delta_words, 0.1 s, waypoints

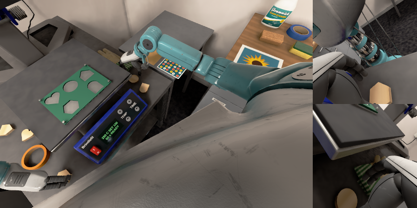R -125 495 424, -1 100 0, -96 -1 29, 66, tips 15 6 124, 21 88 125, 4 88 125. L -360 510 -47, 2 100 0, -99 2 11, 64, tips 16 -8 124, 21 -87 125, 4 -87 125. Base. Head -30 64. Camera 1384, 0 90 44, 100 0 0

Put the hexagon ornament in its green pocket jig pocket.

R right 1 open 1t500500500i500501500m500500500 L down 26 near 1 ccw 1 close 1t500499500i500502500m500502500 B500500500 E500498
